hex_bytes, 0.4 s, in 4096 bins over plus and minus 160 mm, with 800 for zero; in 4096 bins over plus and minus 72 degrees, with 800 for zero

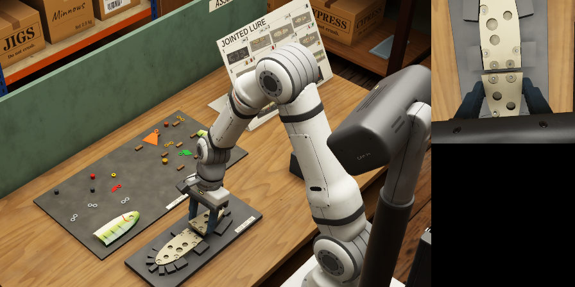R -34 1257 1133, -14 98 -16, -73 0 68, 53. Base. Camera 1312, 0 66 75, 100 0 0

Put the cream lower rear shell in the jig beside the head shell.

7D380187E80080080099F800800800
